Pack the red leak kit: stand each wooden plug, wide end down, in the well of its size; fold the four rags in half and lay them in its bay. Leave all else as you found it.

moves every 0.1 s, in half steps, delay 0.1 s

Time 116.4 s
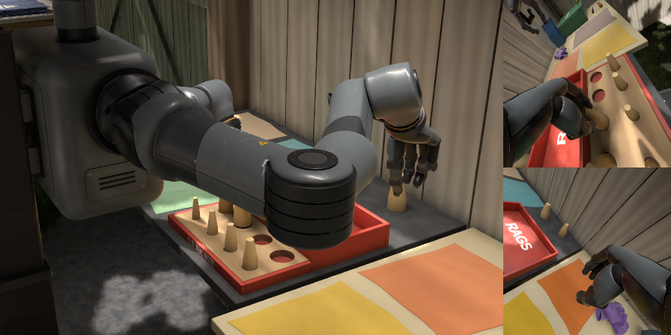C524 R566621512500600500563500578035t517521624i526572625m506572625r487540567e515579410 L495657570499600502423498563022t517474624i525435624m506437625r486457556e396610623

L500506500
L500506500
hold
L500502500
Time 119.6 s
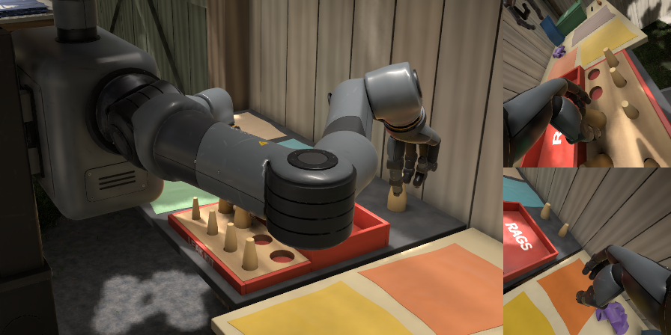C524 R566621512500600500563500578035t517521624i526572625m506572625r487540567e515579410 L495661570499600502423498563051t517487624i527419625m506420624r487460566e396612622

hold
L500494500
L500486500
L500472500
L500460500499498499500
L504446502497496500500
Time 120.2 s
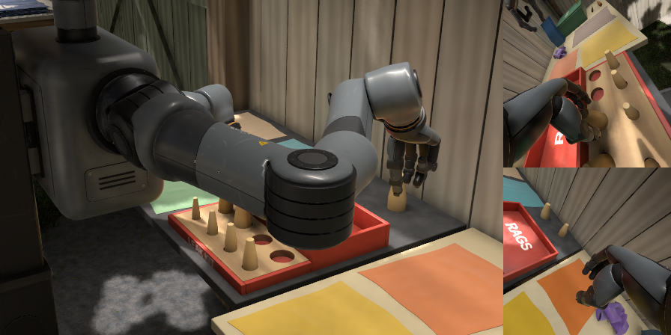C524 R566621512500600500563500578035t517521624i526572625m506572625r487540567e515579410 L495658570500600502423498563051t517487624i527419625m506420624r487460566e396610623

L510438505497494500500
L539450513497488500500
L569472524500480500500
L588488530500476500500
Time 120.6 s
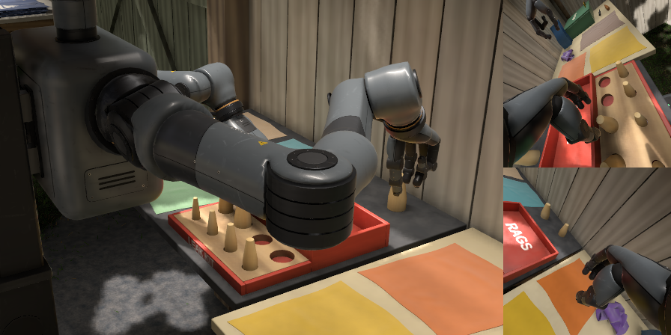C524 R566621512500600500563500578035t517521624i526572625m506572625r487540567e515579410 L498647572500600500419500559051t517487624i527419625m506420624r487460566e400607625

L591496530500476500500
L591498530501476499500
L589500531501474499500
L589500531501474499500
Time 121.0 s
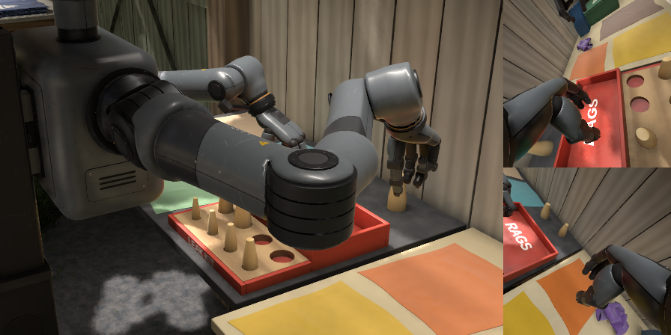C524 R566621512500600500563500578035t517521624i526572625m506572625r487540567e515579410 L518645578499600500410499544051t517487624i527419625m506420624r487460566e415611623

L591500530500474497500
L592500532500474497500
L589500531501474499500
L589500531501474499500
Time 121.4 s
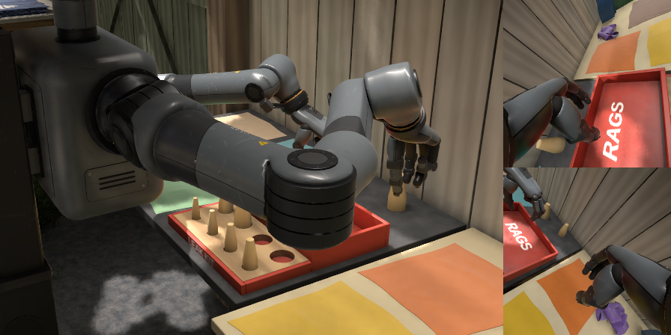C524 R566621512500600500563500578035t517521624i526572625m506572625r487540567e515579410 L537645585499600500403499526051t517487624i527419625m506420624r487460566e431613619

L589498531503474497500
L591498533503474497500
L591500533502474496500
L589500531500474497500
